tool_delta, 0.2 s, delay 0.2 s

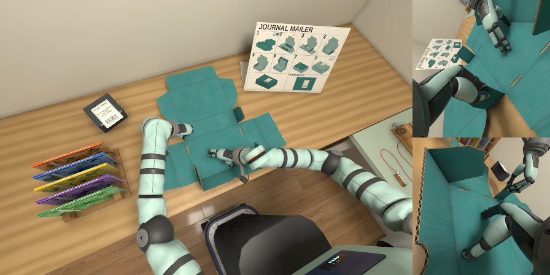R 125 761 201, -3 100 1, -90 -3 44, 81, tips 13 -9 102, 18 89 104, 4 89 106. L -31 700 290, -9 97 21, -93 -1 -37, 0, tips 13 -32 104, 18 -41 105, 7 -42 104. Base. Camera 774, 8 93 37, 100 -9 0

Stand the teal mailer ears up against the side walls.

R499499508501500500500t498503501i500500500m500496501 L548501503501498500500t504472485i497520489m498509495 B500500500
